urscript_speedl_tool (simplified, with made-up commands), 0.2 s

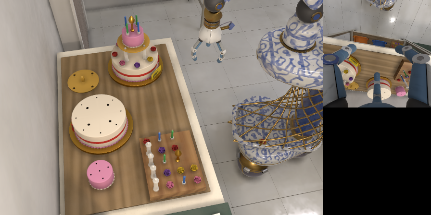R 189 970 1028, 1 100 0, -14 0 -99, 99, tips 0 -61 147, 48 28 147, -48 28 147. Base. Camera 1217, 0 79 61, 100 0 0

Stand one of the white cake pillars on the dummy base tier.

speedl(in_tool([-0.085, 0.090, 0.102, 0.01, -0.02, 0.03]), a=5)
rq_move(112)
set_thumb([0.000, 0.027, 0.000])
set_index([-0.030, -0.019, 0.000])
set_middle([0.030, -0.019, 0.000])
set_base([0.000, 0.000, 0.00])
